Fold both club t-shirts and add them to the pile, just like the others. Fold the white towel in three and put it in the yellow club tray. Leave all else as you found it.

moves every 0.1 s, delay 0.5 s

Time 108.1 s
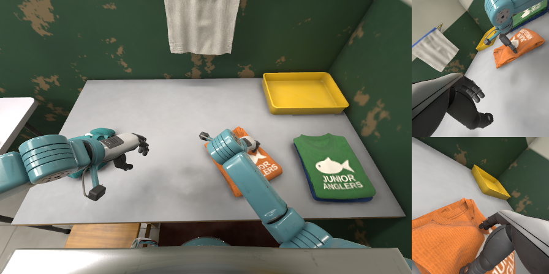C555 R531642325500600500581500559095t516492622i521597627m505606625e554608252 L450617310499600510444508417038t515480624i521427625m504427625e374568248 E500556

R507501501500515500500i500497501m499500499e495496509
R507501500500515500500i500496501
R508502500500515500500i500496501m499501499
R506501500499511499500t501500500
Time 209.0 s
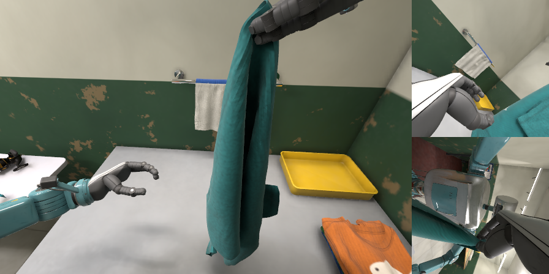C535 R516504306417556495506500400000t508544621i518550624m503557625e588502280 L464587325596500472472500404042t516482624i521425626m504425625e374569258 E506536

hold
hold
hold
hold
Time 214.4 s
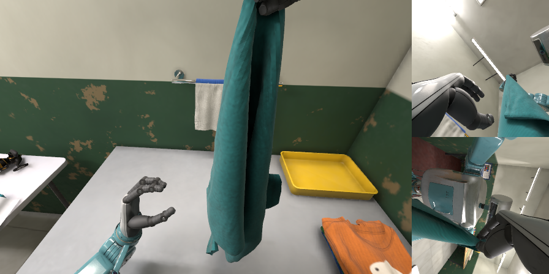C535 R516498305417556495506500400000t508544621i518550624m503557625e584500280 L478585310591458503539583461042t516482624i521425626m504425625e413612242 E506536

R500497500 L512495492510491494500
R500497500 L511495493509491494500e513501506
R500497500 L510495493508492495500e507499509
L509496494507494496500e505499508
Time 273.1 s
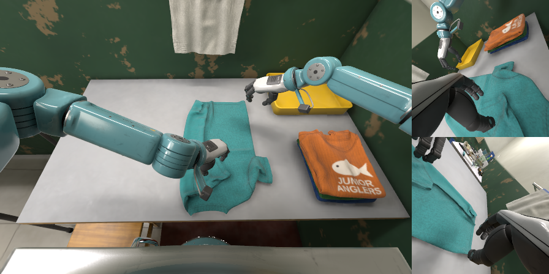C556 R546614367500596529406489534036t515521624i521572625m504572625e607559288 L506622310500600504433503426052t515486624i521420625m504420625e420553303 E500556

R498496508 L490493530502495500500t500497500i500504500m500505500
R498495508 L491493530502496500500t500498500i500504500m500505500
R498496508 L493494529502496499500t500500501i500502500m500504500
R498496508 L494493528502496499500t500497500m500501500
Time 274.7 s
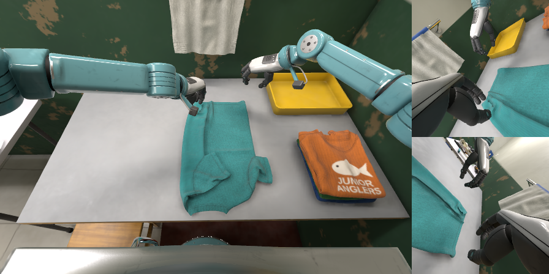C555 R543607382499596529406489533036t515521624i521572625m504572625e594557297 L492611360500599514450512414023t515471624i521434626m504433626e417541304 E500556

R499497507t500499500i500501500m500501500 L500496525502498500500t500499500i500502500m500504500
R499496506 L499497522502498500500t501498500i500501500m500501500
R499497505 L500498520501498499500t500504502i500499501m500500501
R499497504 L501498517501498499500
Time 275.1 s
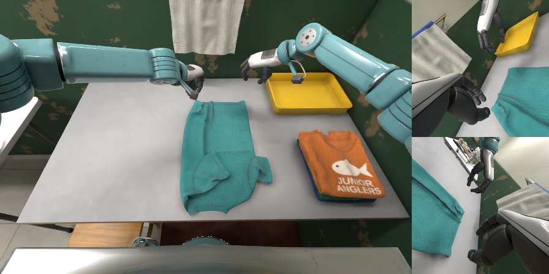C555 R543605385500596529406489533036t515521624i521572625m504572625e591555299 L491609373500599516453514413015t515467623i521438625m504435625e422540305 E500556

R499498503 L500498515t500496499i500504499m500502500
R500498503 L500499512501499500500t500499500i500501500m500502500
R500499502 L500499509t500497500i500501500m500501500
L501500506t501494498i500503499m500502499
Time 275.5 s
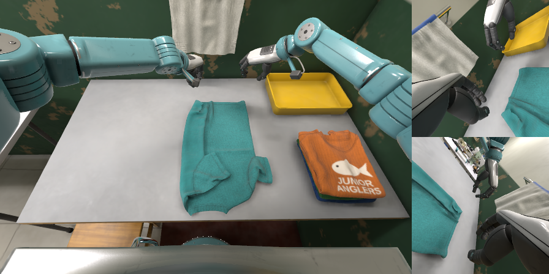C556 R542604388500596529406489534037t515521624i521573625m504573625e587554301 L490607384500598518455516412011t515465623i521440625m504438625e428541307 E500556

R499500501 L500500504501500500500t500499500i500501500m500501500
L500500502t500502500i500499500m500501500
hold
Li500498501
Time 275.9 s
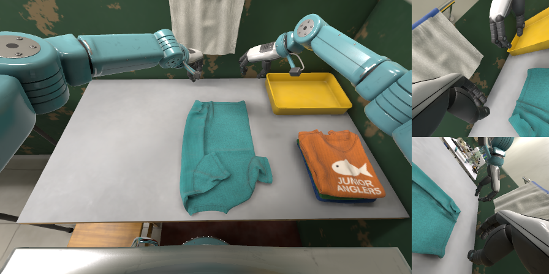C555 R542603390500596529406489534038t515521624i521573625m504573625e585553302 L491606391500598519458517411010t515465624i521441625m504439625e435543307 E500556

R501500500 Lt500501501
hold
hold
R500502500 L500502500
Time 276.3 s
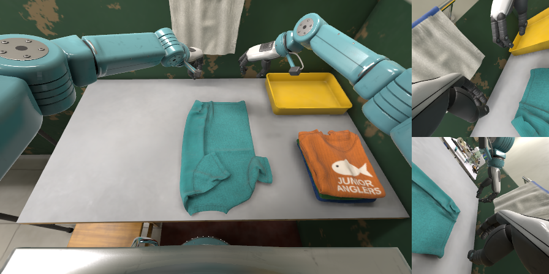C555 R542603390500596529406489533038t515521624i521573625m504573625e584553302 L491606392500598520458518411007t516463623i521442625m504440625e436543307 E500556

R500508500e499513501 L500508500e497517501
R499516500e500527501 L501517500e494533501
R500524501499500500500e500534501 L500524501e493541501
R500526501e500535501 L499526502e495542501
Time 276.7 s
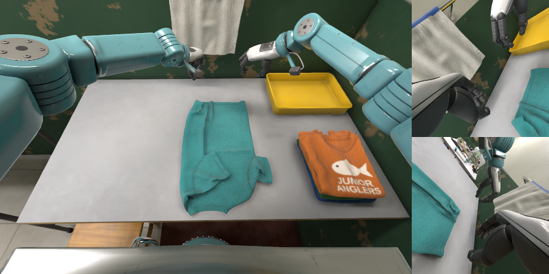C555 R542603390500596529406489533038t515521624i521573625m504573625e584553302 L491606392500598520458518411011t515466625i521440626m504440625e436543307 E500556

R500523500e502532501 L499523500e495537502
R500520500e503529501 L500520499499500500500e495532502
R501520500e504528502 L500519500e496531503
R500520500e504529502 L500521501e496532503
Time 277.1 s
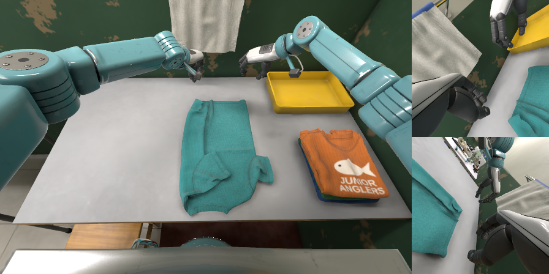C555 R542604389500596529406489533038t515521624i521573625m504573625e584555301 L491608391500598520457518411011t515466625i521440626m504440625e435547306 E500556

R500519500e504529502 L500520501e495532503
R500520500e503529502 L500520500e496533502
R500520500e503528502 L500519500e496533502
R500518500e503528502 L500519500e497534502
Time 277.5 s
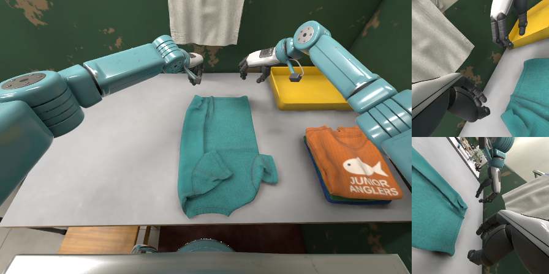C555 R542605386500596529406490533038t515521624i521573625m504573625e584561298 L491609388500598519457517411011t515466625i521440626m504440625e432554303 E500556

R500517500e503529502 L500517500501500500500e498535501
R500513500e503528502 L500513499e498535501
Re502520502 Le500527500
R500500500501500500500
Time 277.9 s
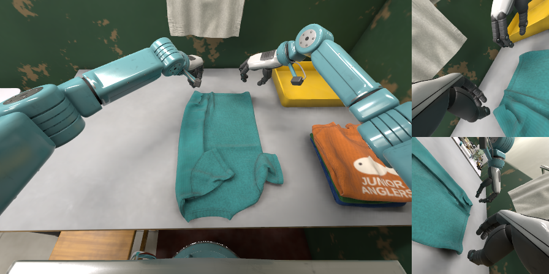C555 R542605382500596529406490534038t515521624i521573625m504573625e586564295 L491609384500598519458517411011t515466625i521440626m504440625e430559301 E500556

hold
hold
hold
hold
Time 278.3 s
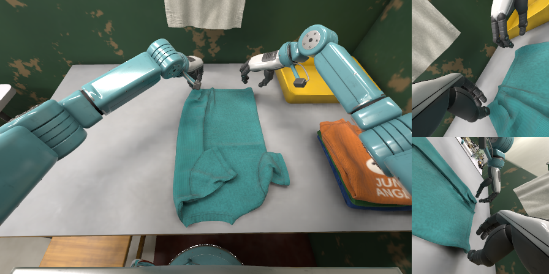C556 R542603378500596529406489534038t515521624i521573625m504573625e587568292 L491606380500598519458518411011t515466625i521440626m504440625e429565297 E500556

L500505500
L501509500499500500500
L501511500498500501500
L501510500497500501500
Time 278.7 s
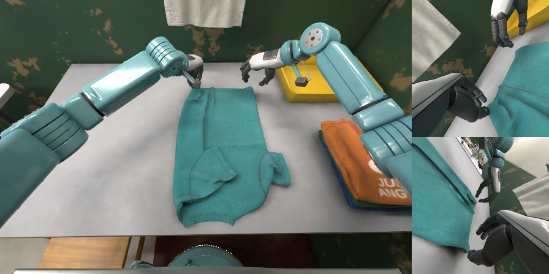C555 R542601378499596530406489533038t515521624i521573625m504573625e588569292 L491605380500598520458518411011t515466625i521440626m504440625e429567297 E500556

L500510501
L500510501498500500500
L500507500
hold
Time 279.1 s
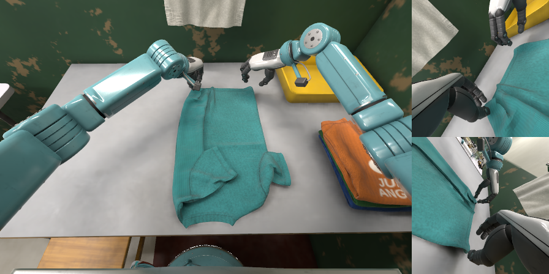C555 R542602378499596530406489533038t515521624i521573625m504573625e588569292 L491608380500598519458517411011t515466625i521440626m504440625e430568296 E500556

Lt500501500
hold
hold
hold
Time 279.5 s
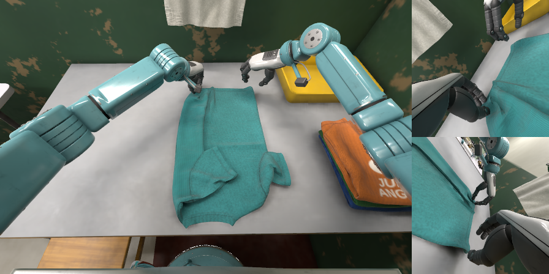C555 R542602378499596530406489533038t515521624i521573625m504573625e588569292 L491612380499599515457513411011t515466625i521440626m504440625e432569297 E500556

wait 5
L496501500
L492501501
L489501501
L489501501t500502500
L489501500
L489501500
L489501501
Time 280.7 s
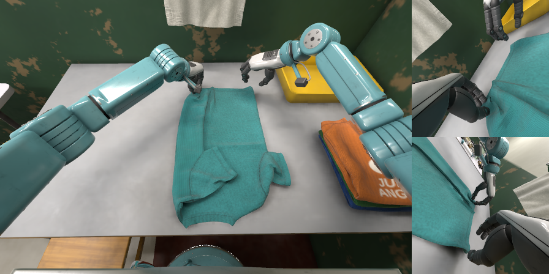C555 R542602378499596530406489533038t515521624i521573625m504573625e588569292 L490612380499599515457513411011t515466624i521440626m504440625e431569296 E500556

L490501501
L489501501
L489501501
L490501500
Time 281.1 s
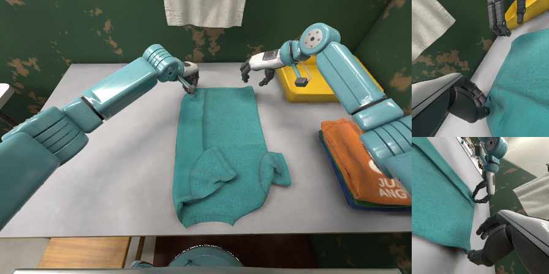C555 R542602378499596530406489533038t515521624i521573625m504573625e588569292 L486612380499599515457514411011t515466624i521440626m504440625e428569296 E500556

L490501500
hold
L498501501
Lt499501500
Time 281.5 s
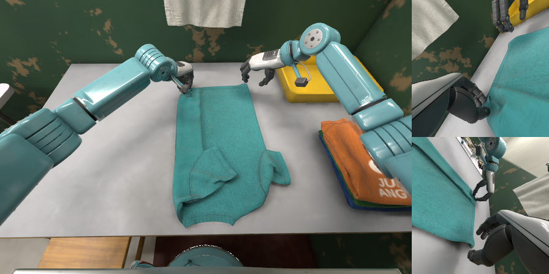C555 R542602378499596530406489533038t515521624i521573625m504573625e588569292 L481612380499599515457514411011t516466624i521440626m504440625e425569295 E500556

hold
hold
L499499499t499500501
R499500500500499499500 L499496499
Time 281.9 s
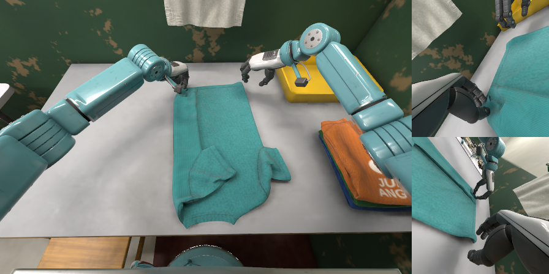C555 R542602378499596530406489533038t515521624i521573625m504573625e588569292 L478612380499599515457514411011t516466624i521440626m504440625e423569294 E500556

R498500501 L499490498500501500500
R497500502 L500484496t499500500
R497500502500498499500 L500479494500502500500t500500499
R496500502 L500476492500503500500
R495500502500498499500 L499478490499504500500
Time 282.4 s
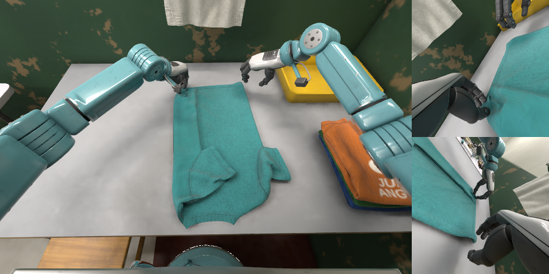C555 R542602377500596530406489533038t515521624i521573625m504573625e588569292 L477612380499599515457513411012t515467624i521440626m504440625e422569294 E500556

R496500502499498499500 L499483487498505500500
R496500502499498500500 L502487484498507500500
R497500502 L504490481498509500500
R497500502500499500500 L508492477497510501500
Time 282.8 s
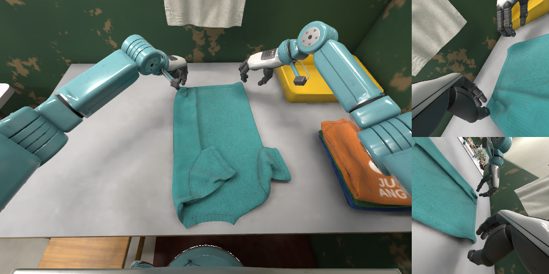C555 R541601378500595530405491531038t515521624i521573625m504573625e587568293 L477604378500599515455513412011t515466624i521440626m504440625e420568294 E500556

R497501502500499499500 L511493474496509501500
R497501502 L515493472497509501500
R498501502500499500500 L517494470497510500500e496497499
R498501502 L519495469497510500500
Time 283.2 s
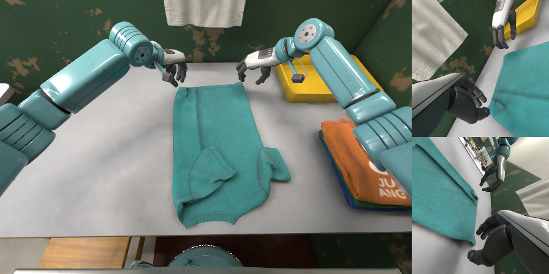C555 R539602379500596529405491529038t515521624i521573625m504573625e584567294 L478597372501599513448512416012t515467624i521440626m504440625e416565294 E500556

R497500502499499500500 L520495469497509501500
R497501501 L522497468496509501500
R498501501500499499500 L523497469496509500500
R499501501 L523497470497510500500
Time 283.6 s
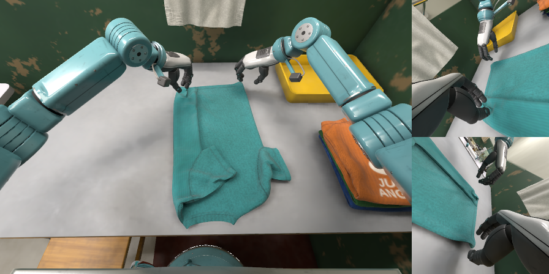C556 R538602380500596529404492528038t515521624i521573625m504573625e582566295 L483594360501600509436508424012t515467624i521440626m504440625e413565293 E500556

R498501502500499500500 L523498471497510501500
R498502501499499500500 L523499474497509501500
R498501501 L522499476498508501500t500501500i500499499m500499500
R498501501500499500500 L522500476499508500500
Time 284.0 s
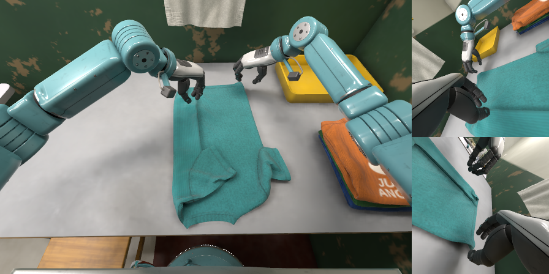C556 R537603381500596528404493526038t515521624i521573625m504573625e580565297 L492593347501600505426504433012t515467624i521440626m504440625e413565293 E500556

R498501501500499500500 L523501477499507500500t500502500i500498500m500498500
R498501501 L525501477499506500500
R498501501499499499500 L526502478500506500500t501502500i500498500m500498500
R498502501 L527502478500506500500
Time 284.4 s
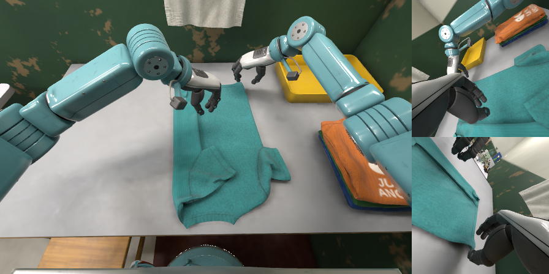C556 R536603381500596527403493525038t515521624i521573625m504573625e579564297 L502592335500600501417501444012t515467624i521440626m504440625e417566294 E500556

R498502501 L527503478500506500500t500502500i500498500m500498500
R499502501500499500500 L528504478500506499500
R499502501 L528505478500506499500t500502500i500498500m500498500
R498502500499499500500 L527505479500506500500i500498500e522500502
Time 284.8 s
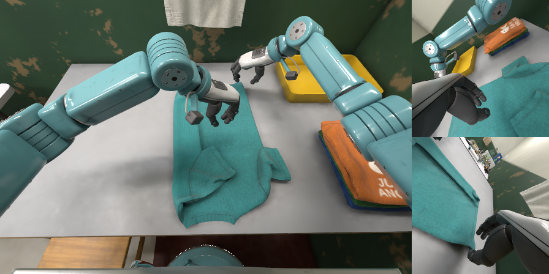C555 R535604382500596527403493524038t515521624i521573625m504573625e578564298 L512592325500600500412500452015t515468624i521438625m504438625e423567296 E500556

R498502500 L527505481500506500500t500502500i500498500m500498500
R498502501 L527505483500506500500
R499503501499499499500 L527507483500506500500t500503500i500498500m500498500
R499503500 L526507485500506500500
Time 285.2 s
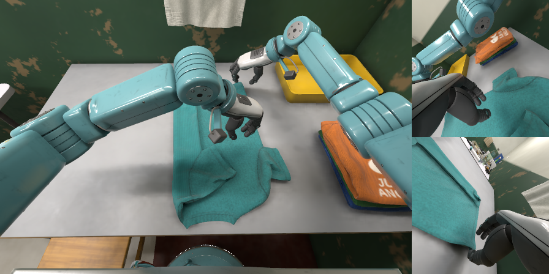C555 R534604382500597526403494522038t515521624i521573625m504573625e576563299 L524594315500600500408500460019t515470624i521436625m504436625e432568297 E500556

R499504500500499500500 L524508486500506499500i500498500m500498500e518496500
R499505500 L522510488500505499500e515491503
R498505500 L520513490500505500500e514490503
R498506500 L517516492500504500500e512492502
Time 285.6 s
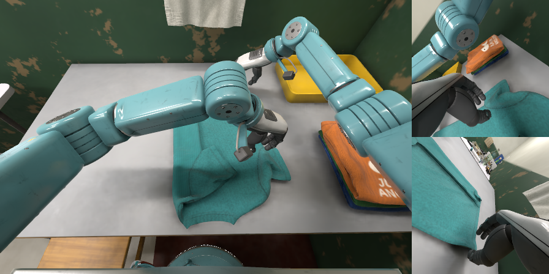C555 R534605382500597525403494522038t515521624i521573625m504573625e574562299 L536596307500600500405500469023t515472624i521434625m504434625e442569297 E500556

R499506500 L515519494500503499500e509493501
R499506500 L511518496500502499500e507493501
R499504500 L508515497e506493502
R500503500 L505510498500501500500e505496501
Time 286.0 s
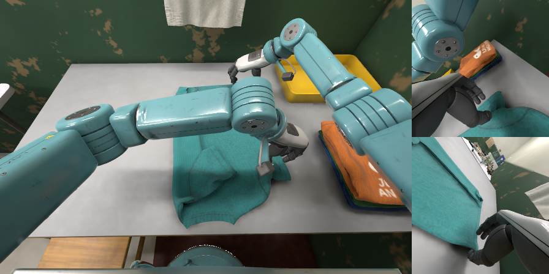C555 R533607382500597525402495520038t515521624i521573625m504573625e573562300 L547601301500600500402500478027t515474624i521432625m504432625e452566297 E500556

L503506499
L502503500
R500500500
L500500500
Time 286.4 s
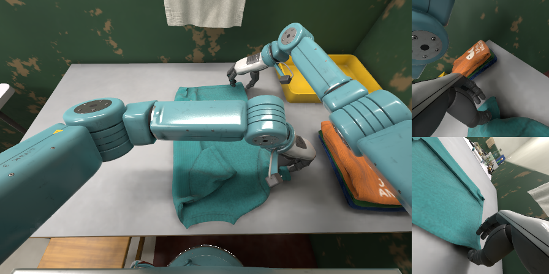C555 R532610382500597525402495520038t515521624i521573625m504573625e572562300 L552608299500600500402500481027t515474624i521432625m504432625e456563298 E500556

hold
R500501500
R499503501 L500503500
R498506502 L501506500
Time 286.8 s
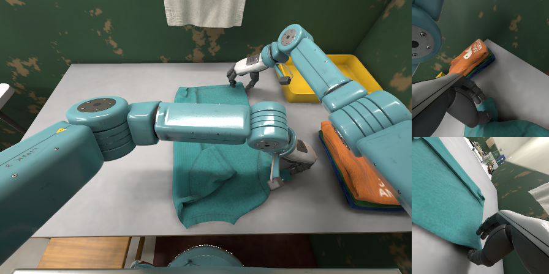C555 R533610382500597525402495520038t515521624i521573625m504573625e572562300 L553610299500600500402500482027t515474624i521432625m504432625e457563298 E500556

R498506502 L501507500
R499506502 L501506500
R499505502 L500505500
R499504501 L500503500
R500504501 L500502500
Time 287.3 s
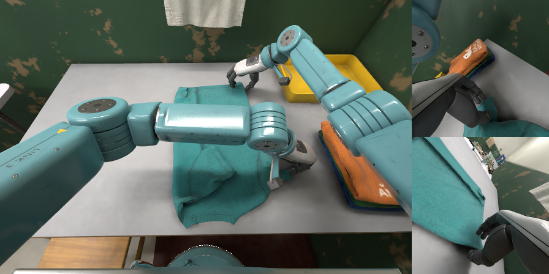C555 R532611382500597525402495520038t515521624i521573625m504573625e571562300 L553611298500600500402500482027t515474624i521432625m504432625e457563298 E500556

L500502500
hold
Rt500502500i500498500m500498500 Lt501499500i500502500m500502500
R499504500i500499500m500499500 L499503500t501495500i500503500m500501500
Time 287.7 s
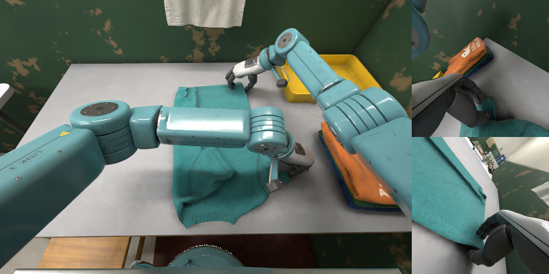C555 R532613383500597525402495520038t515520624i521573625m504573625e569561300 L554613298500600500402500482027t515474624i521432625m504432625e457565297 E500556

R498504500t500509499i500495499m500497499 L498503500t502488497i500507498m500503499
R497504500t501517496i500490498m500495498 Lt502480494i499512496m500506498
R497503501t502519496i500489498m500494498 L498502501t503477492i499514495m500508497
R497502501t503522494i500487497m500492498 L497501501i499511497m500507498
R498502500t502517495i500489497m500493499 L497501500i500509498m500505499
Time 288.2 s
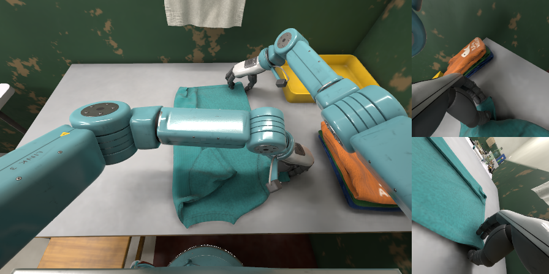C555 R532613384500597525402495521038t515520624i521573625m504573625e568561301 L554613299500600500402500482027t515474624i521432625m504432625e457565297 E500556

R498502500t501510497m500494499 Lt501488496i500510497m501504500
R497502501t500499502i500499501m500498501 L498502500t502487495i500511496m501504499
R497502501t500501501i500496500m500497501 Li499512496m500505499
R497503501t500505499i499494499m500496500 L497503499t501486495
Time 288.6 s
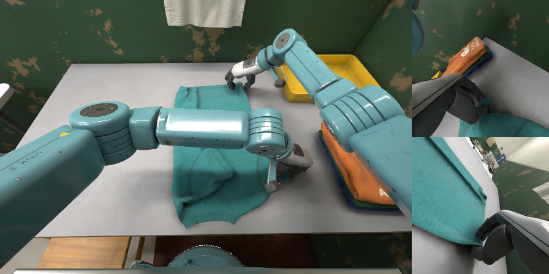C555 R531614384500597525402495520018t515534621i521564624m504568624e567560301 L553614298500600500402500482003t516458620i521443622m504438623e456565297 E500556

R497503501t501510496i499492498m500494499 Lm500505499
R497503501t501513494i499490496m500494498 L497503500t502485494i500514495m500505499
R498503501t502515494i500489496m500495499 Lt502484493i500516494m501506498
Ri500488496m501496499
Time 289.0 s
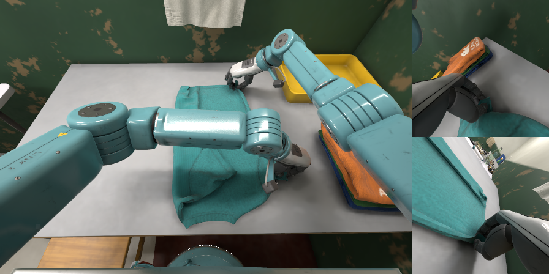C555 R530614384500597525402495520001t517544619i521558622m504561623e565560301 L552614298501600500402501482000t516457620i521442624m505442623e455565297 E500556

R499504500t502515494m501496499 Lt501483492i499516494m500506497
R499504500t502516493i499487495m500496498
Rt502517493i499487495m500495498 L499503500
Li498516493
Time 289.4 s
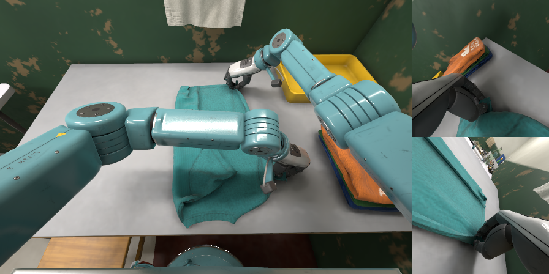C555 R528614384500597525402495520000t516543621i520556623m504556623e564559302 L551614298501600500402501482000t516456621i520441624m504443624e455566297 E500556

Lt501482492m501506498
R500504499499500499500t502518492i500486494m500495498
hold
R500504500 Li500517494
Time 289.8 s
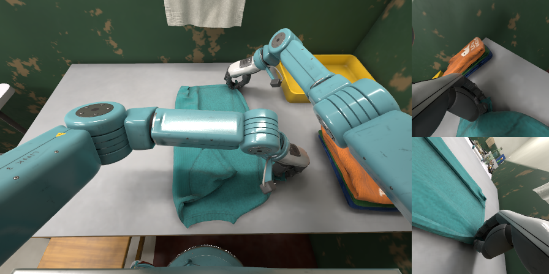C555 R528614385500597525402494520000t516543621i521556623m505554623e563558302 L551614298501600500402501482000t517457621i522442625m504444624e454566297 E500556

Lm500506497
hold
L499503501t502480491i500517493m500506497
Ri499485494
